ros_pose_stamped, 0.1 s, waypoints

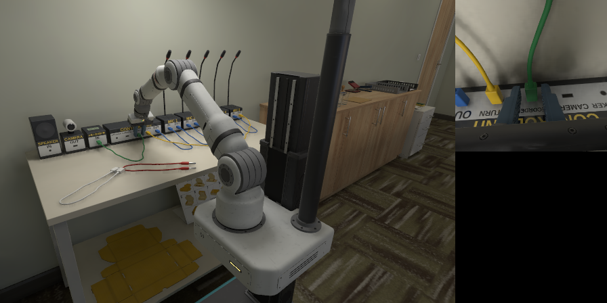R 48 -773 843, -1 -43 -90, 100 0 0, 28. Base. Camera 544 503 1301, -60 -70 -38, -77 64 3
pose: {position: {x: 0.0481, y: -0.7733, z: 0.8432}, orientation: {x: 0.691, y: 0.689, z: -0.157, w: 0.154}}
gripper: {position: 0.0278}
base: {forward: 0.0000, left: 0.0000, turn_left: 0.000}

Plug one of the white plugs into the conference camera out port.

pose: {position: {x: 0.0501, y: -0.7660, z: 0.8539}, orientation: {x: 0.691, y: 0.688, z: -0.157, w: 0.154}}
gripper: {position: 0.0238}
base: {forward: -0.0002, left: 0.0000, turn_left: 0.000}
